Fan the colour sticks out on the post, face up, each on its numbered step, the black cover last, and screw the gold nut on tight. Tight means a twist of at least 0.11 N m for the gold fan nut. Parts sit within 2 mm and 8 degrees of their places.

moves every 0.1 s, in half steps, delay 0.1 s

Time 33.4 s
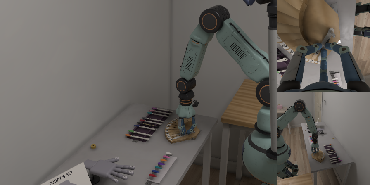C524 R551735668500600499531499405011t500486647i512507647m489507647e578591647

hold
R500486500
R498472506
R486464532500508500500
R470464565500518500500
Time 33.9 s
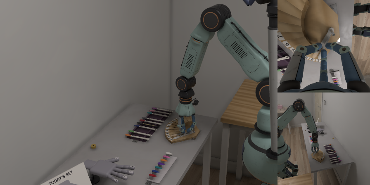C524 R551731668500600499531499405013t500485647i512507647m488507647e579589646

R460478589499528502500
R454494600497536500500
R453500602498542499500
R455500599498544499500
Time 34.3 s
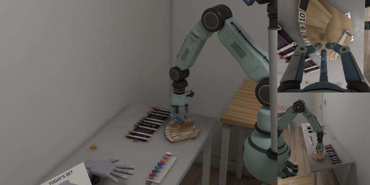C524 R543726686500600498511498401013t500485647i512507647m488507647e580592652

R458500595500544500500
R458502598500544500500
R457504600499542502500
R457506597499538502500
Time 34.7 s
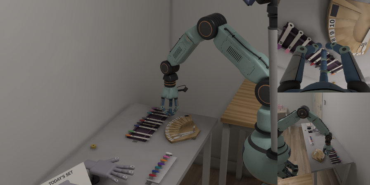C524 R534726707500600496478496403013t500485647i512507647m488507647e577604663

R463516582500528500500
R471526563502520501500
R482526539
R490520520
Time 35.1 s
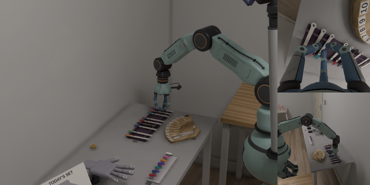C524 R526730725499600495456495410013t500485647i512507647m488507647e575620672

R497510508
hold
R500500500
hold
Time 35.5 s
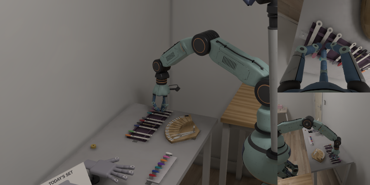C524 R525733728498600496456496410013t500485647i512507647m488507647e574624673

hold
R500502500
R499504502
R499506502
R500508500500498500500
R500508500
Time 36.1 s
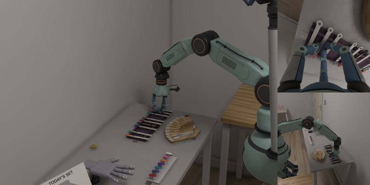C524 R525733728498600496456496410013t500485647i512507647m488507647e574625673

hold
R500504500
R500504500
R500506500
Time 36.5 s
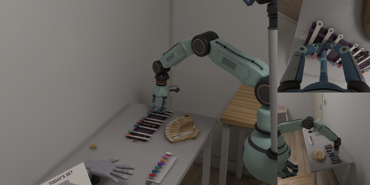C524 R525735728498600496457496410013t500485647i512507647m488507647e574626674

hold
R500504500
R500506500
R500500500
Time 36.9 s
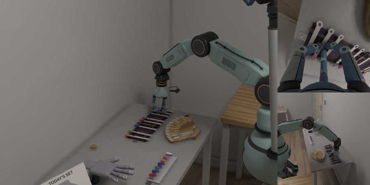C524 R525735728498600496457496410012t500486646i512507647m488507647e574626674

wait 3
Rt500499501
hold
Rt500500501i499499500m502499500
Rt500505500i496497500m505497500
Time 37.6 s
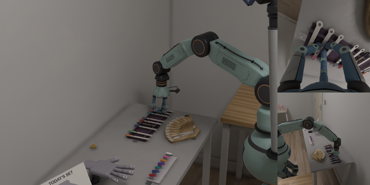C524 R525735728498600496457496410012t500486647i512507647m488507647e574626674

Rt500506500
Rt500506500i495497500m505497500
R498502499t500506499i495497499m501499499
Ri495496499
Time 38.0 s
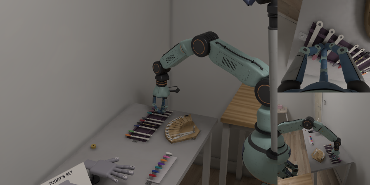C524 R525735728498600496457496410003t500491647i508506648m492506648e574626674

Rt500504498i495496497m506496497
Rt500507496i492494494m510493495
hold
Rm509493494
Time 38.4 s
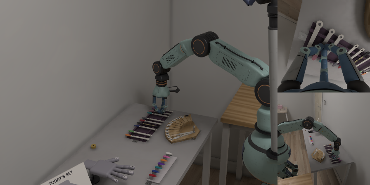C524 R525735728498600496457496410001t500491647i506506647m494506647e574626674

hold
hold
R500488500
R502470497
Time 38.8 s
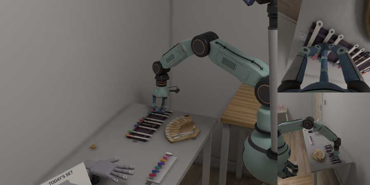C524 R525735728498600496457496410001t500491647i507506647m495505647e573626674

R509446481500494500500
R517434460500486500500
R532452429501476498500
R545482401501468498500
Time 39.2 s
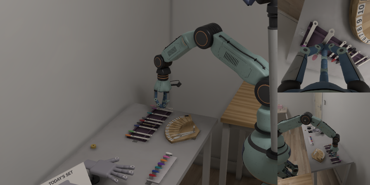C524 R528724722498600497463496407001t500491647i507505647m495505647e576615670

R550496390501464498500
R551498389501462498500
R550500390501462498500
R548500389500462500500
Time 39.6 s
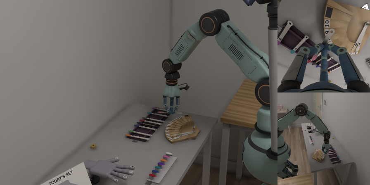C524 R538723698499600499490499400001t500491647i507505647m495505647e579597658

R546500400500468500500
R542500409500476497500
R534502426500486497500
R526506444
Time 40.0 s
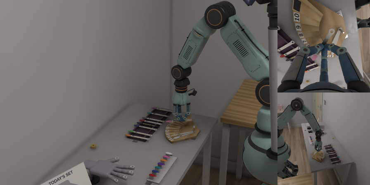C524 R548723677500600500512500401001t500491647i507505647m495505647e583587647

R516510465
R507512483
R502510494
hold
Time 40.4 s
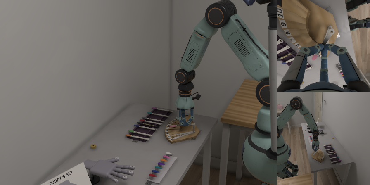C524 R551725670500600499513499401001t500491647i507505647m495505647e583585644

R500500500
hold
hold
R500500500500498500500
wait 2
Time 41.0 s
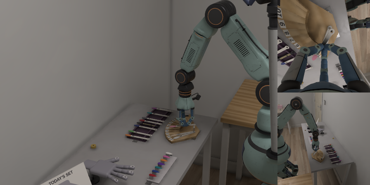C524 R551725670500600499513499401001t500491647i507505647m495505647e583585644

R500504500
R500508500
R499510502
R499508502
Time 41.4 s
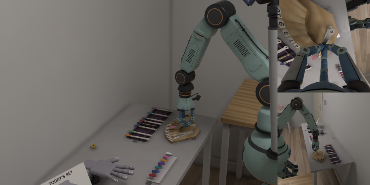C524 R551726670500600499513499401001t500491647i507505647m495505647e582586645

R500504500
hold
hold
hold
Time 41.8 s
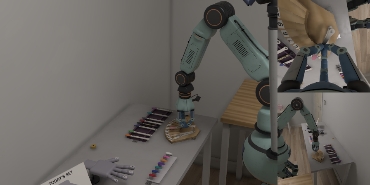C524 R551727670500600499513499401001t500491647i507505647m494505647e582587645

hold
R500504500
R500508500
R498512499500498500500
R498512499
R500512500500498500500
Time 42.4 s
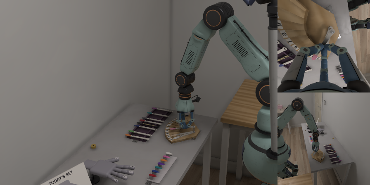C524 R551728670500600499514499401001t500491647i507505647m494505647e581588646

R500512500
R500512500
R500512500
R500512500
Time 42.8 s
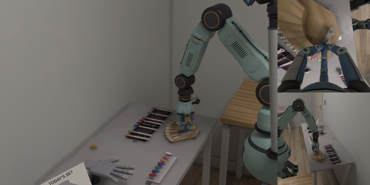C524 R551731670501600499515499401001t500491647i507505647m495505646e579589647

R500512500
R500510500
R500508500m507494495
Rt500505497i496496497m504496497
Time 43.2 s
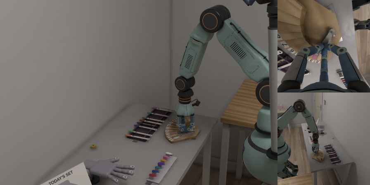C524 R551733670500600499515499401001t500491647i507505647m495505646e578591648

Rt500499499i501499499m498499499
Rt500495499i505502500m493502500
Ri505502500
Rt500496500
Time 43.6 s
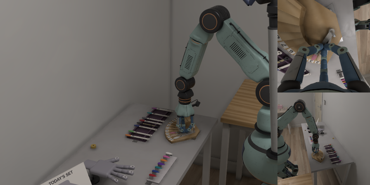C524 R551734670500600499515499401002t500490647i508505646m493505646e578592648

hold
hold
hold
R497484500
R491470499
